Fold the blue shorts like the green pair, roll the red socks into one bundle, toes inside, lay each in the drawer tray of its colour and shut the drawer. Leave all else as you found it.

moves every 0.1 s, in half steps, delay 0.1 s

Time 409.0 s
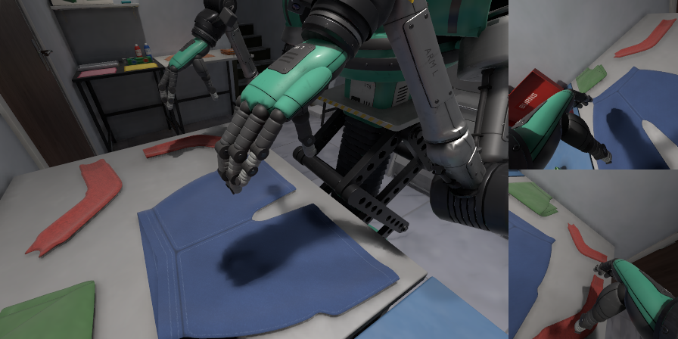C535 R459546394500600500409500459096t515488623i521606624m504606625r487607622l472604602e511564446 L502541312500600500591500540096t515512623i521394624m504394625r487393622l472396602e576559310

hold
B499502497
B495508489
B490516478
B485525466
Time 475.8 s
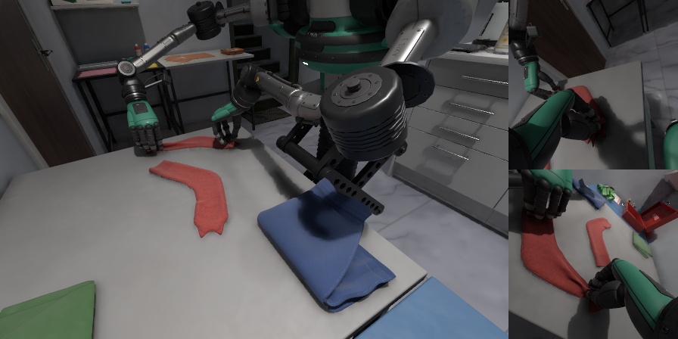C535 R422584406500600499549499413000t515541624i521552626m503549625r488547621l472549609e457507484 L477584411499600500590500456000t514461625i520449626m504450626r487453622l473451609e534533322

hold
R498498501 L499498498
R498486501 L499486496499502498500
R497470499502502499500 L498468494i498521490e494478489
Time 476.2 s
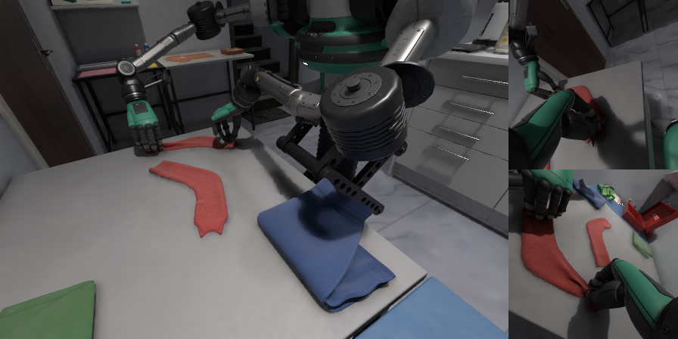C535 R421584406500600500549499413000t515542624i521552626m504549625r488547621l472549609e457506484 L477583411500600500590500456000t514461625i520448626m504449626r487453622l473451609e533532322

R501456497500504500500 L501454491500504500500e495470485
R503450497500508500500 L504450486501506502500
R504452494500510500500 L503452478500510500500i497520491
R505456490500516500500 L503456465500516500500
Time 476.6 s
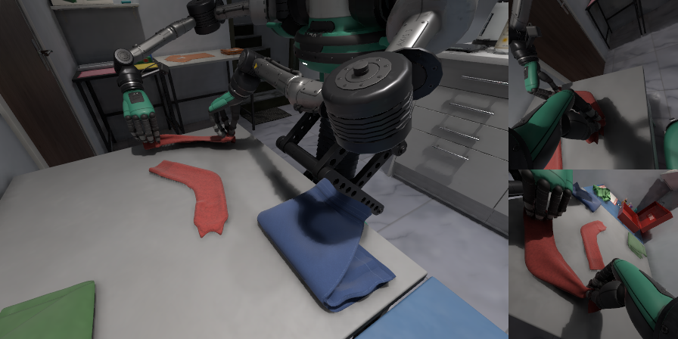C535 R422574405500600500545500411000t515542624i521552626m504549625r488547621l472549609e457502487 L477574408500600500588500452000t514460625i522449626m504449626r487453622l473451609e534526318

R506460485500520500500 L504460453500520500500
R509464482500522500500 L506464441500522500500
R510468480500520500500 L506468435499522498500
R512476479500522500500e502476508 L507476430499522498500
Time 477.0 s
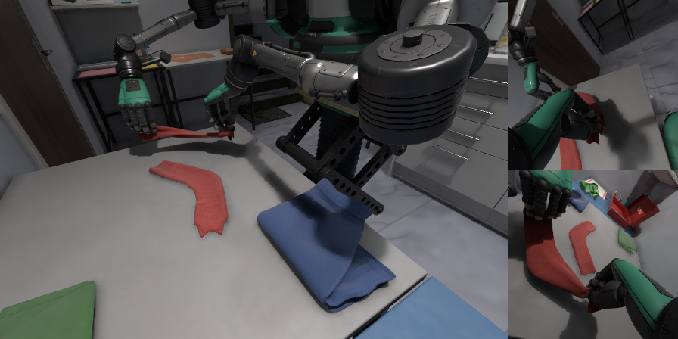C535 R423567402500600500532500405000t515542624i521552626m504549625r488547621l472549609e458498490 L478566397500600500580500440000t514460625i521450626m504449626r487453622l473451609e541519309

R512484479500522500500 L507484430500522500500
R514488479499524498500 L506490433500524500500
R517492480499526498500 L506494435499526498500
R521494481500526500500 L506496435499528498500
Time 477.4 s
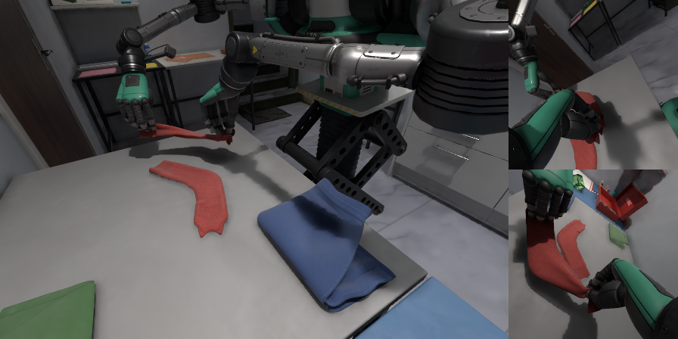C535 R425565398501600500518500402000t515542624i521552626m504549625r488547621l472549609e458495491 L479564385500600500571500429000t514460625i521449626m504449626r487453622l473451609e549515304

R524496482498526501500 L506498433500526500500
R528496482500526500500 L506498433500526500500
R528498482500526500500 L506498433498526501500
R529496480500526500500e502462493 L506500435497528499500
